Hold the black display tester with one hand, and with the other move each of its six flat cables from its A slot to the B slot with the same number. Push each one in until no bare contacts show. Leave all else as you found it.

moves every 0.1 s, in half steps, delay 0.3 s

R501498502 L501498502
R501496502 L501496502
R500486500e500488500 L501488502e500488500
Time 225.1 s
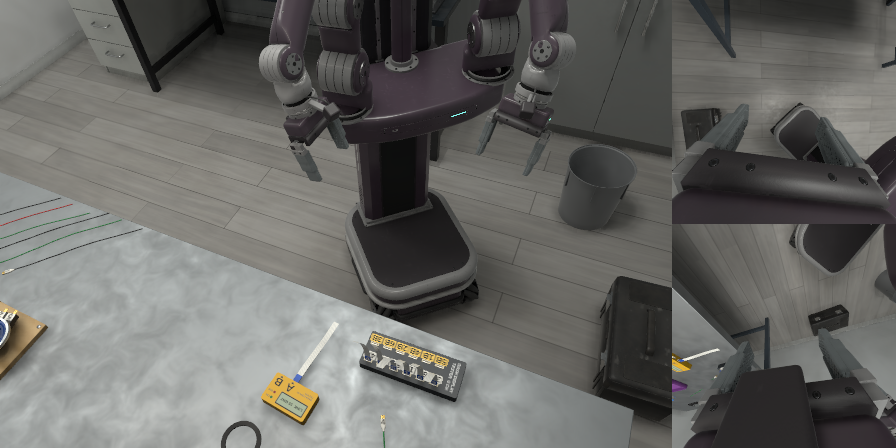C549 R479680449527596488554495584094e486585508 L568687447469591473420490559094e581589514

R500474500e499474498 L501476502e499474498
R501464502e499462498 L501464502e501462497
R499456503e501458502 L500454500e499458503
R499446503e504458507 L500446500e499456507
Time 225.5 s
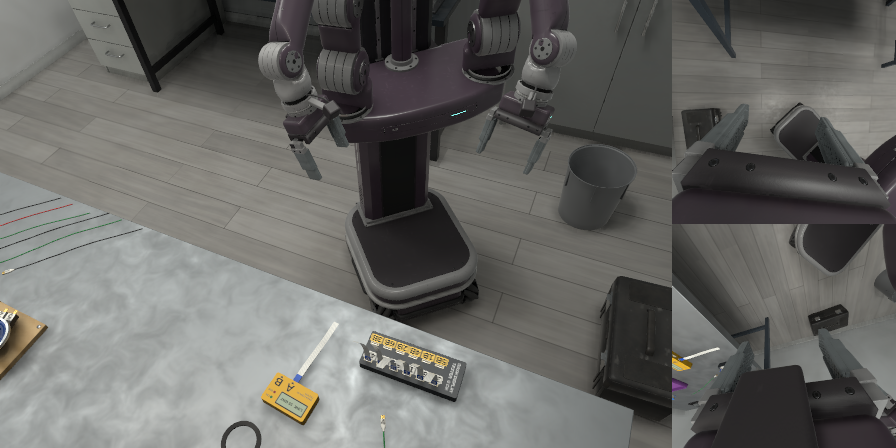C549 R479676449527596488554495584094e486583508 L568683447469591473420490559094e581586514

R501450502e503460505 L499450503e498458505
R501456502e500460500 L499456503e499460503
R501458502e500460500 L501460502e500460500
R501458502e500460500 L501458502e500458500
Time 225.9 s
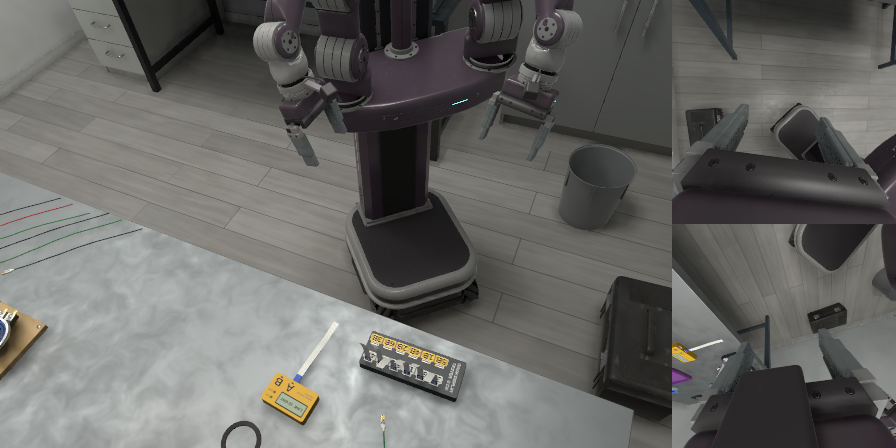C549 R479665449527596488554495584094e487574509 L568673447469591473420490559094e581577515

R501460502e499458498 L501460502e499460498
R501460502e499458498 L501460502e499460498
R501458502e500460500 L500458500e500458500
R500456500e500460500 L500456500e500458500
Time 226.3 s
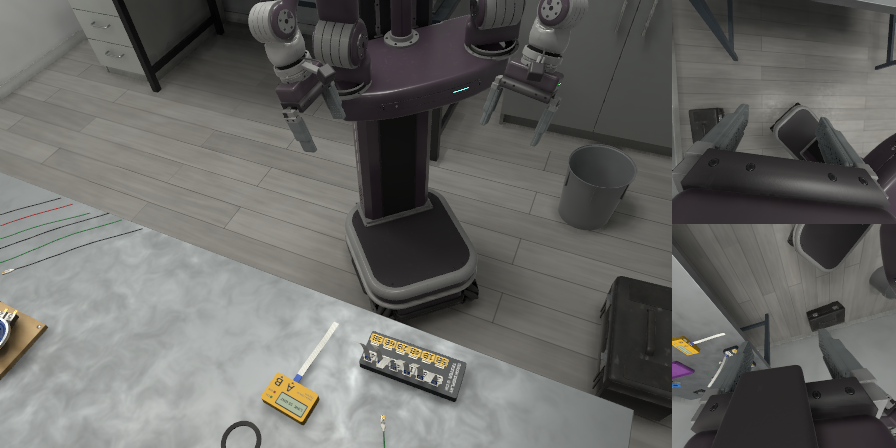C549 R479657449527596488554495584094e487565509 L568665447469591473420490559094e581568515

R501458502e500458500 L501456502e500458500
R501460502e499458498 L499460503e500458500
R501458502e500458500 L499458503e500458500
R501456502e500460500 L501458502e500460500
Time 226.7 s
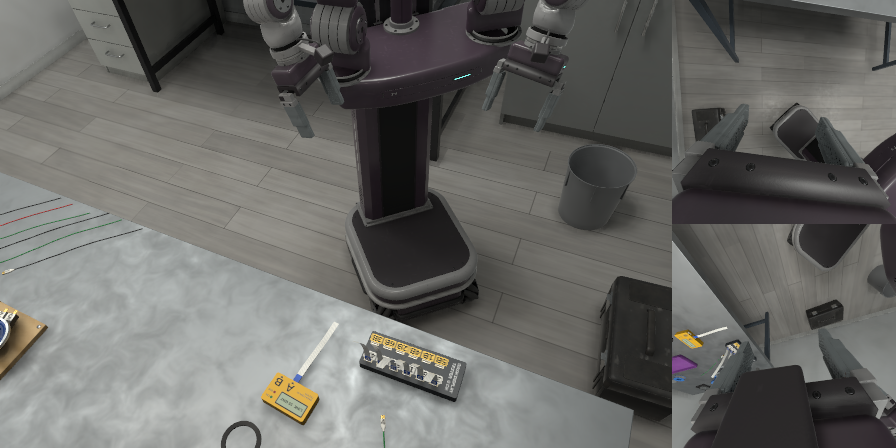C549 R479648449527596488554495584094e487556509 L568655447469591473420490559094e581559515

R501458502e500460500 L501458502e500460500
R501460502e500460500 L501460502e500460500
R501464502e498460497 L501464502e500460496
R499474503e496462493 L501474502e501466490
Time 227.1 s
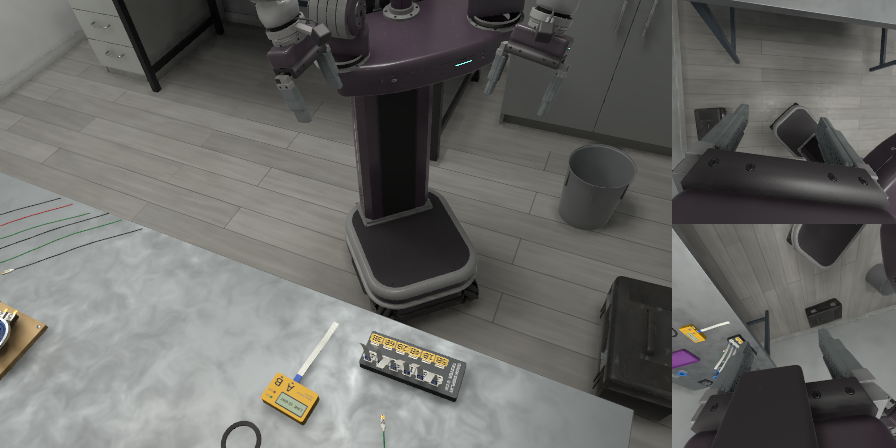C549 R479640449527596488554495584094e487547509 L568647447469591473420490559094e581550515

Re497478495 Le501480493
R500496500
hold
R501496502
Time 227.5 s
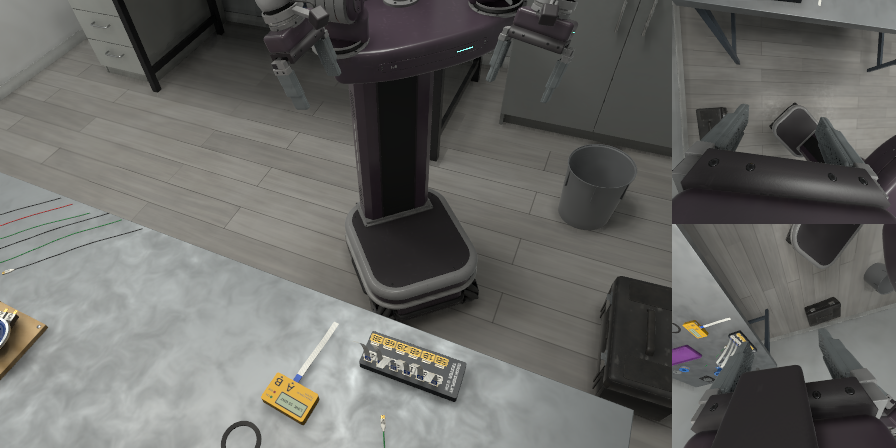C549 R479635449527596488554495584094e486540508 L568642447469591473420490559094e581543514

hold
hold
B502501498
B508504493
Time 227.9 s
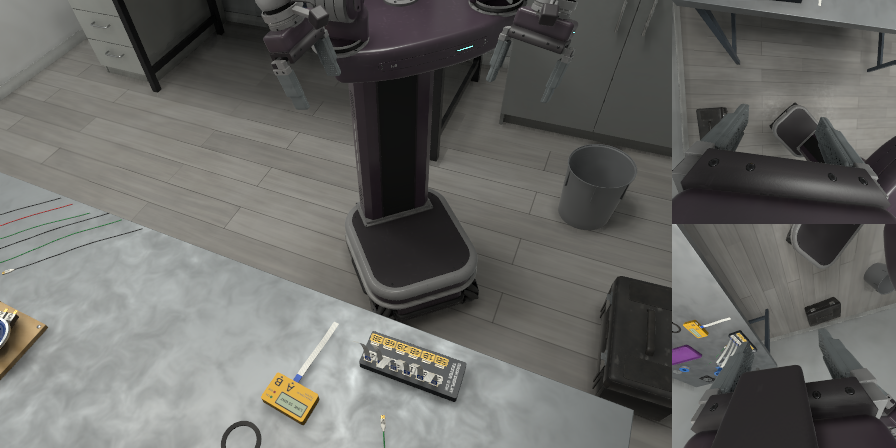C549 R479634449527596488554495584094e486540508 L568642447469591473420490559094e581544514

B516508486
B524511480
B531515474
B538518468
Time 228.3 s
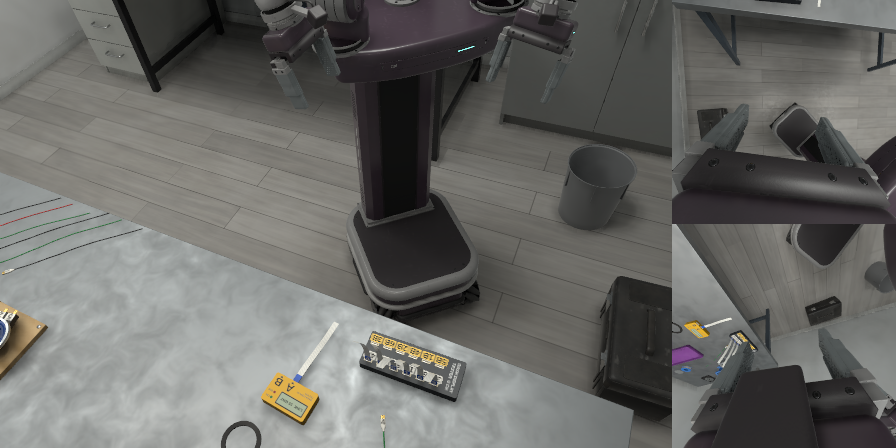C549 R479634448527595487556495583094e488540506 L568641445469591473421491561094e583544510

B544520463
B550522458
B555524454
B558526451
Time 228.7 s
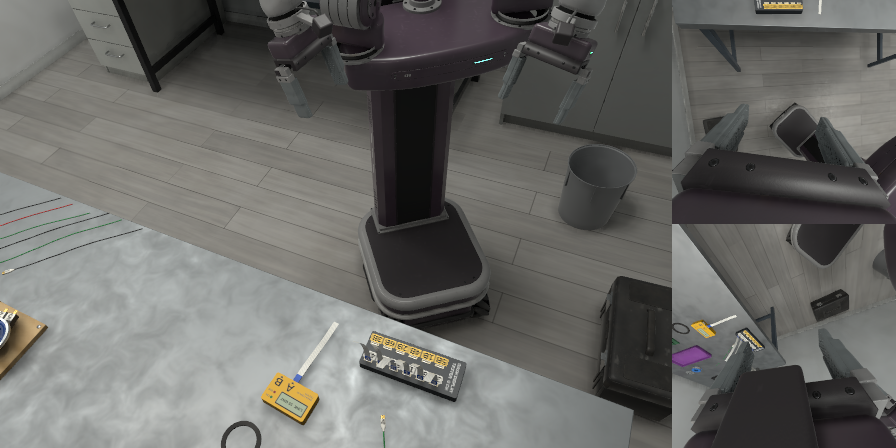C549 R483634438525596484565495576094e496540497 L571642425466591477428490569094e592544492

B561527449
L500498500 B564528446
B565529445
B565529445
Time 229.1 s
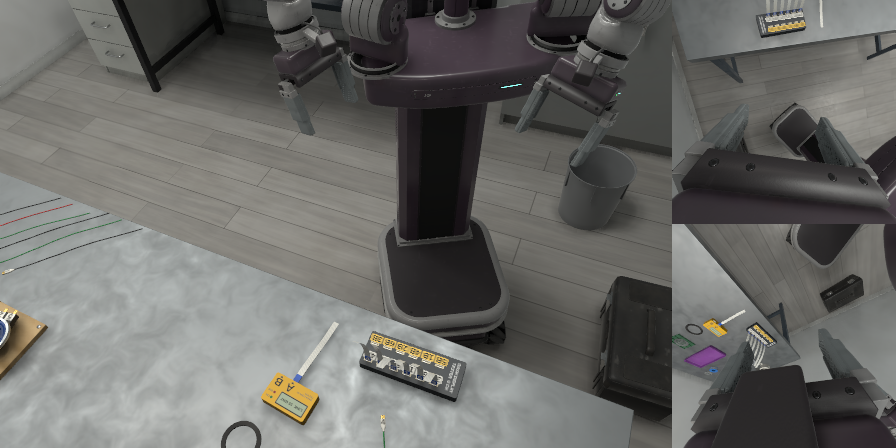C549 R485634424522596481575495566094e507540481 L570642398463591483439490579094e601544462

B565528446
B563527447
B559526450
B556525453
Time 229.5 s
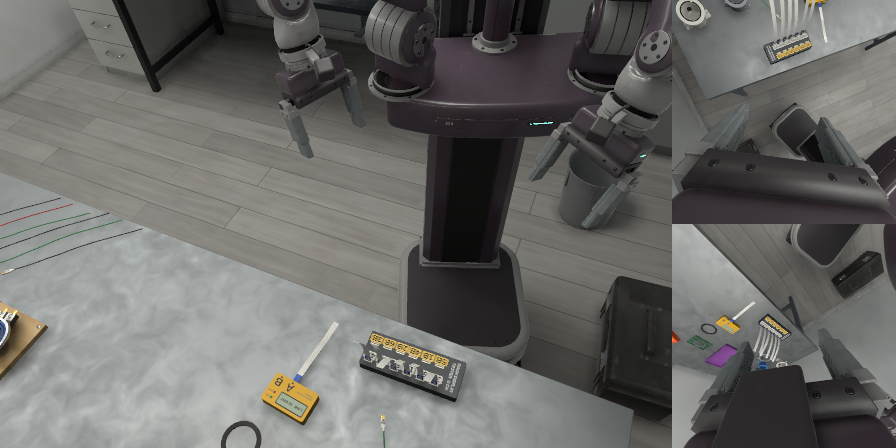C549 R486634410519596478584495554094e517540461 L566642372461591488451490587094e606544427

B552523457
B547521461
B540519466
B534516471
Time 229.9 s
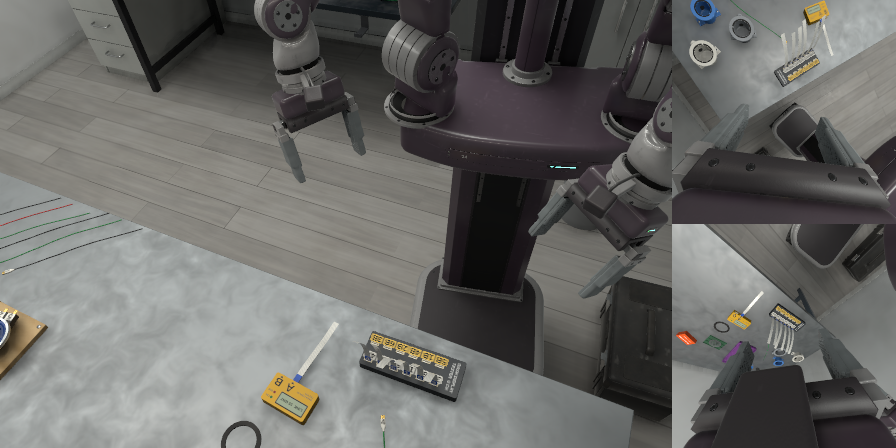C549 R484634396516596475591495541094e522540442 L558642347459591494464490593094e605544396

B527513477
B520509483
B512506489
hold
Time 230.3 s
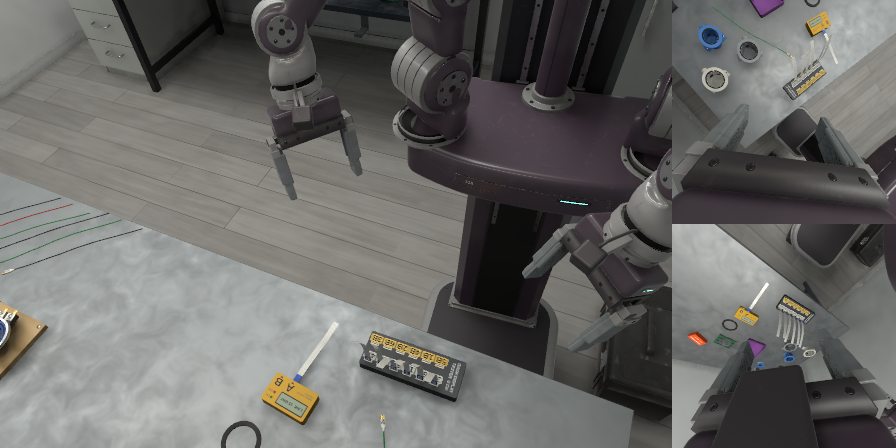C549 R482634388514596474594495533094e524540431 L551642332459591498472490596094e603543378

hold
R502500503500498500500
R505506497502492503500 L499508503503504501500
R510512492502484508500 L497518502505506502500
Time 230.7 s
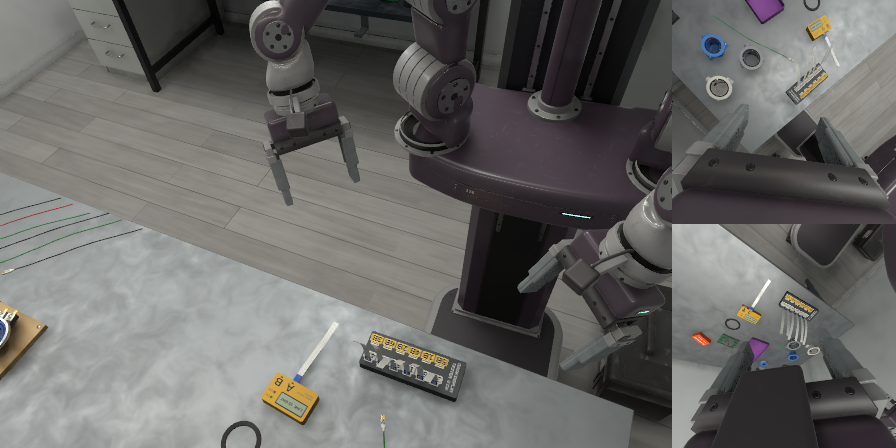C549 R482634387513596474595495531094e525540428 L550642330459591498474490596094e602543374

R517518489503474510500 L497522502505506502500
R520524487504468511500 L498522505505508502500
R521526488505464513500 L498524508505510502500
R520526491504464511500 L494530510508512502500
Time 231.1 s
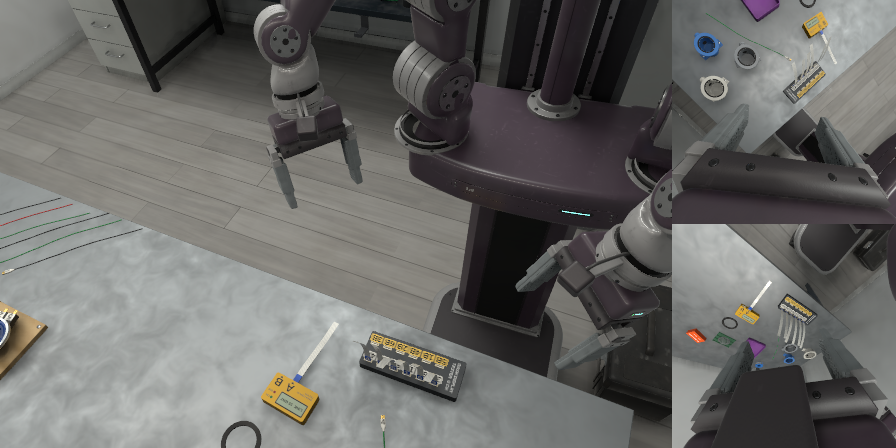C549 R484638385511597478589500545094e524540428 L549646331459591503479487597094e601545370

R519526489504464511500 L492534511509512504500
R520526487504464511500 L492536511510512506500
R520526487502464512500 L492538511508512507500
R521526488501464511500 L492538511508512510500
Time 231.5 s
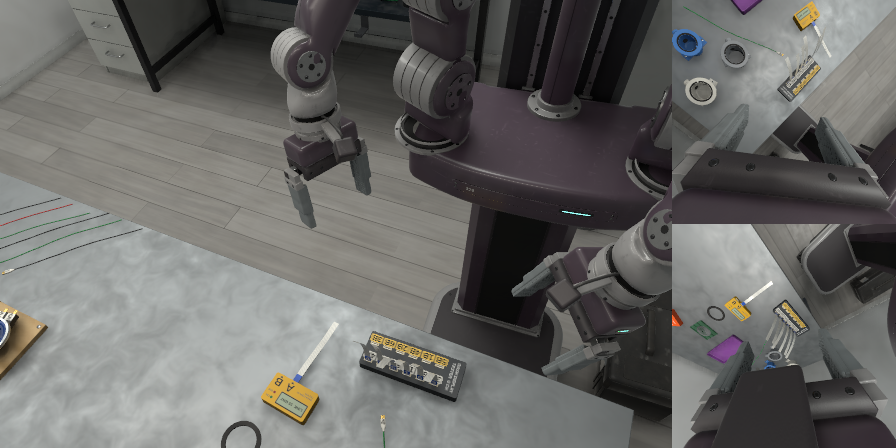C549 R488644382508598484573505568094e522541425 L547652333457590512487481597094e597548364

R521526488501464511500 L493540513508512510500
R521526488501462511500e494510485 L492540511508512510500
R521528488503464510500 L492540511508512510500
R520528487502464508460 L490540510506512510500
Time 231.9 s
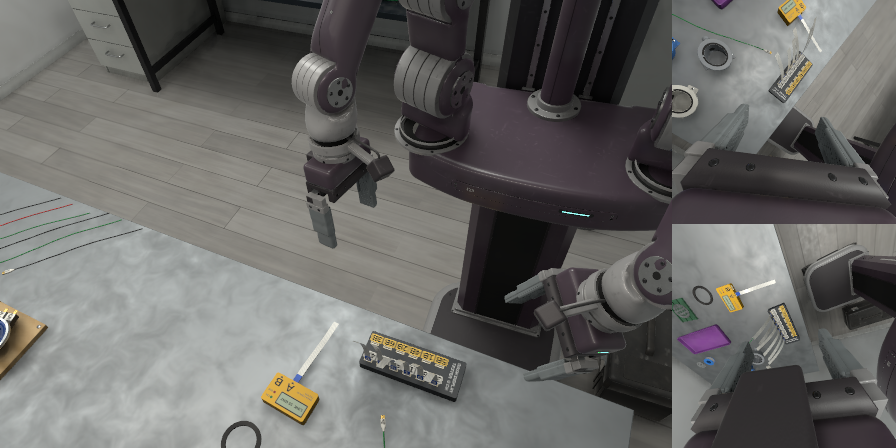C549 R492650379503599488551509585094e521541422 L545662335454586522498474597094e593554355

R519528485500462509460 L491540512504510511500
R518530488500462509460 L490542510503510514500
R520530487500464509460 L488542511503510514500
R520530487499464507460 L488540511501510513500
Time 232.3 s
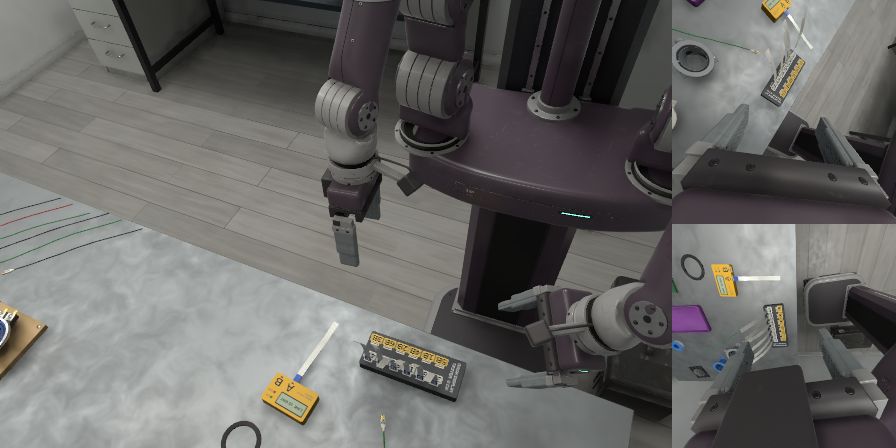C549 R496657376499600490524510597054e519543417 L543671337450581530509470595094e589562347

R520532487499462507500 L490540510499508514500
R520534487499462507500 L490540510499508514500
R521534484498462505500 L488542511499508514500
R521536484497462506500 L488542511497506515500
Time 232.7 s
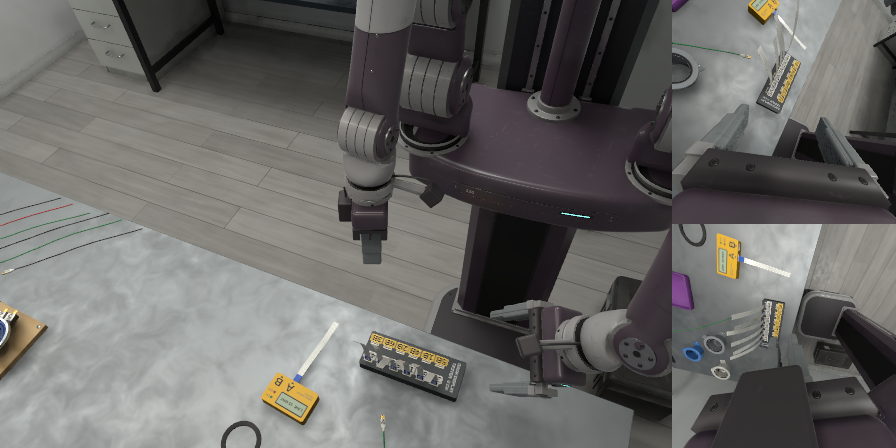C549 R500664373496599490496510599014e517545409 L540680339444575535519470594094e586571340

R521536484497464506500 L489540509495506516500
R521538484497464506500 L489538509494506515500
R519540485496462505500 L487536510493506516500
R519542485496462505500 L486536508492506514500
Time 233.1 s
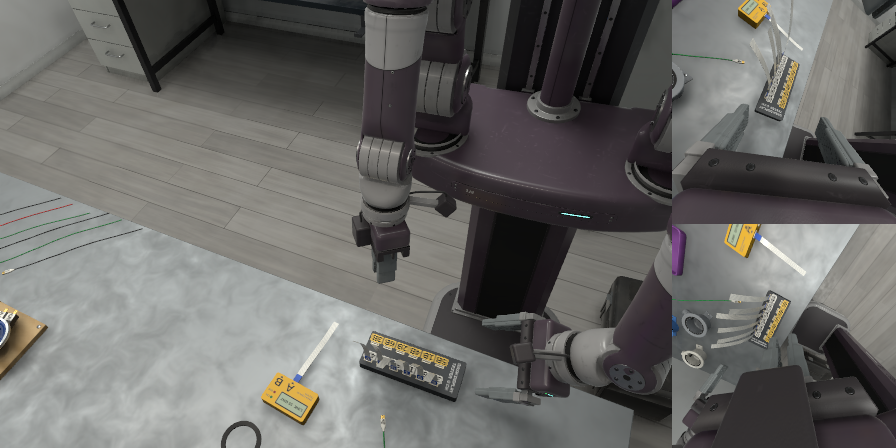C549 R504673369495599488468510594014e516550400 L537689340438569537528475593094e583582335

R519544485495462507500 L488536507492506514500
R517544486495462507500 L489534509492506514500
R516544487495462507500 L489530509491504512500
R515544485495464507500 L488528507490504510500
